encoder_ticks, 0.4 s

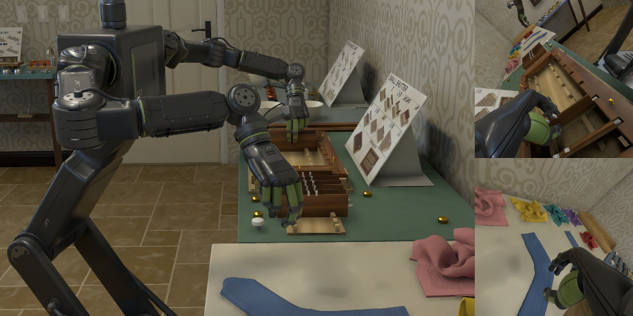R joints 74 64 -75 100 -133 82 -103, 537 -398 156, 0 0 -100, 77 -64 0, 32, tips 15 24 124, 24 70 125, 6 70 125, -10 40 67, -21 39 59. L joints 48 78 -62 68 125 -76 -97, 395 497 57, 0 1 -100, -25 97 1, 12, tips 14 -35 124, 23 -61 125, 6 -61 125, -10 -43 56, -22 -42 50. Torso joints 436. Base. Camera 737 -1396 588, -26 92 -30, 96 27 -2
2894,2771,1190,3181,537,2985,874,32,15,24,124,24,70,125,6,70,125,-10,40,67,-21,39,59,2593,2932,1344,2825,3468,1186,946,12,14,-35,124,23,-61,125,6,-61,125,-10,-43,56,-22,-42,50,436,0,0,2048

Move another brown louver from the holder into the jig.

2894,2771,1190,3181,537,2985,874,32,15,24,124,24,70,125,6,70,125,-10,40,67,-21,39,59,2621,2955,1365,2855,3457,1151,985,14,15,-33,124,23,-62,125,6,-62,125,-10,-40,62,-21,-39,57,436,0,0,2048
